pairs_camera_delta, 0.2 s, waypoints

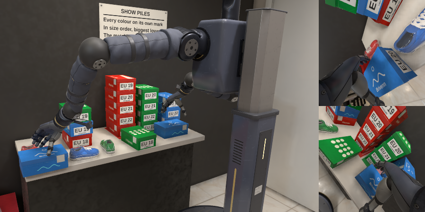R 77 44 1378, 4 96 28, -80 -13 58, 96, tips 15 -25 115, 21 118 117, 4 119 117, -12 120 113, -28 115 94. L -471 181 1041, -42 88 -21, 61 11 -79, 96, tips 15 24 116, 21 -118 117, 4 -118 118, -13 -119 114, -28 -114 95. Base. Camera 508, 4 -97 -23

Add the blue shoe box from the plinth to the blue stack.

R: position x=+0 y=+0 z=+0 grip=-1 thumb thumb_x=-1 thumb_y=+0 thumb_z=+0 index index_x=+0 index_y=+0 index_z=-1 middle middle_x=+0 middle_y=+1 middle_z=+0 ring ring_x=+0 ring_y=-1 ring_z=+0 little little_x=+0 little_y=+1 little_z=-1 | L: position x=-1 y=+19 z=+4 rotation rx=+0.0 ry=+0.1 rz=+0.1 thumb thumb_x=+0 thumb_y=-4 thumb_z=+3 index index_x=+0 index_y=+7 index_z=+4 middle middle_x=+0 middle_y=+5 middle_z=+3 ring ring_x=+0 ring_y=+5 ring_z=+3 little little_x=+0 little_y=+5 little_z=+4 | base forward=+0 left=+0 turn_left=+0.0
